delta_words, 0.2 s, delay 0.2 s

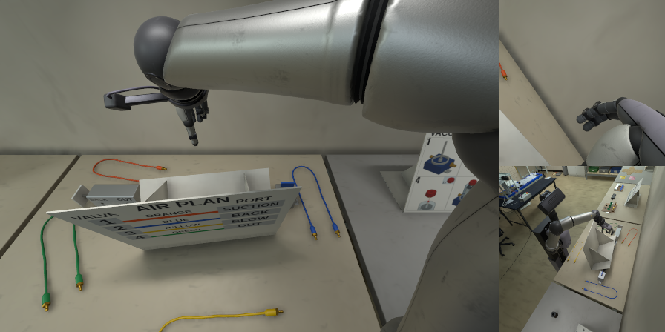R -114 258 332, 0 100 1, -13 -1 99, 62, tips 12 2 105, 20 76 105, 5 76 105, -9 34 55. Base. Head 0 49. Camera 1493, 0 75 66, 100 0 0

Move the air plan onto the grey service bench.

R up 29 near 19 tipaway 2 tipleft 1 open 1t500500500i500500500m500500500r500500500 B500500500 E500500
